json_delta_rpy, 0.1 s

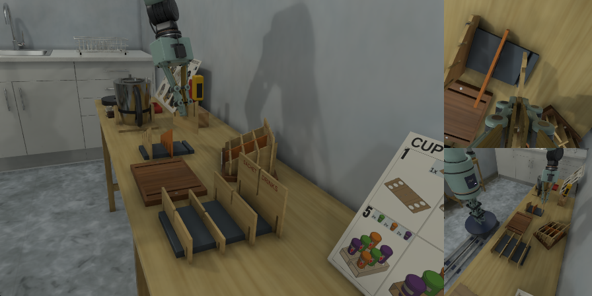R 853 122 156, 12 -33 -94, 96 29 2, 5. Base. Camera 533 -879 440, 39 84 -38, 91 -41 4

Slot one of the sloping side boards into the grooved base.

{"arm": {"position": {"x": -4.7, "y": -12.6, "z": 12.5}, "rotation": {"roll": -0.5, "pitch": -0.1, "yaw": 7.5}, "grip": 0.00}}
